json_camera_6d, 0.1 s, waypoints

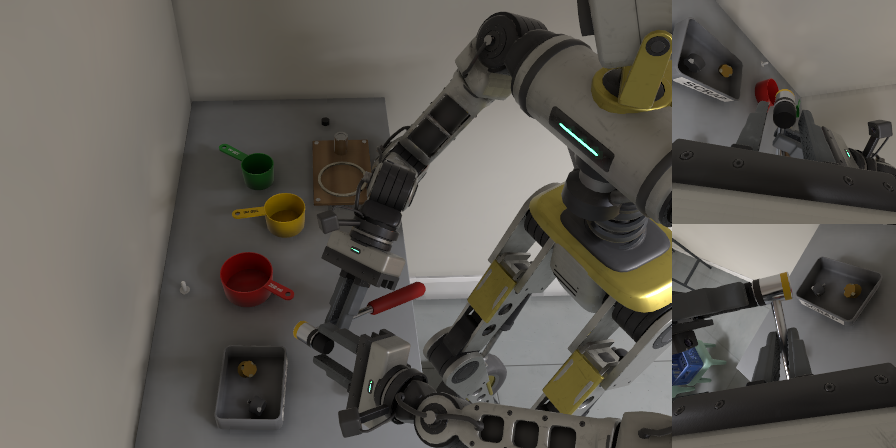R 3 140 1012, -37 93 7, -69 -32 64, 11. L -13 166 953, -68 -31 66, 17 -95 -27, 37. Base. Camera 991, 0 -68 -73
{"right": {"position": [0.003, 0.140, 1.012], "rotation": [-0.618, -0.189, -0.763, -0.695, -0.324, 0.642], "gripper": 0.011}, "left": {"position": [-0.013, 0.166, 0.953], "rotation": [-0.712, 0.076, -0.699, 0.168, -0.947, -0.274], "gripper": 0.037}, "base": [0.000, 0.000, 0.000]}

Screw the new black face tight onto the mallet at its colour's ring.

{"right": {"position": [0.004, 0.140, 1.012], "rotation": [-0.619, -0.187, -0.763, -0.693, -0.327, 0.642], "gripper": 0.000}, "left": {"position": [-0.012, 0.166, 0.953], "rotation": [-0.730, 0.288, -0.619, 0.005, -0.904, -0.427], "gripper": 0.037}, "base": [0.000, 0.000, 0.000]}
